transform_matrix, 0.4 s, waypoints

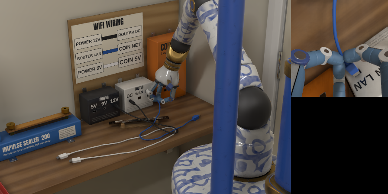R 628 -16 41, 21 28 -94, 76 56 33, 1, tips 0 -2 132, 10 8 132, -9 5 131. Base. Camera -832 681 790, 83 -37 -41, -41 -91 -2
matrix: -0.620 0.756 0.210 0.628 0.779 0.562 0.276 -0.016 0.091 0.335 -0.938 0.041; gripper: 0.001; thumb: 0.000 -0.002 0.132; index: 0.010 0.008 0.132; middle: -0.009 0.005 0.131
base: 0.000 0.000 0.000

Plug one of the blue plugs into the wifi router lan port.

matrix: -0.620 0.756 0.209 0.636 0.779 0.563 0.276 -0.015 0.092 0.334 -0.938 0.037; gripper: 0.000; thumb: 0.000 0.007 0.126; index: -0.002 -0.001 0.123; middle: 0.000 0.000 0.124
